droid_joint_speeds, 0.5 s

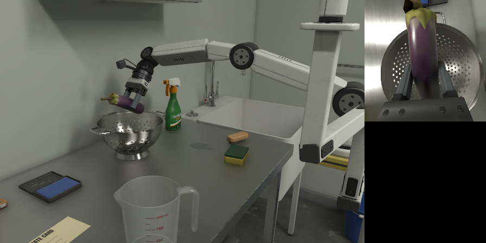R joints -5 67 33 41 79 89, 755 178 1085, 1 64 -77, 100 -2 -1, 38. Camera 32 937 1374, 52 -79 -32, -83 -56 1

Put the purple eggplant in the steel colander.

[0.00, 0.02, -0.03, 0.00, 0.01, 0.00, 0.58]
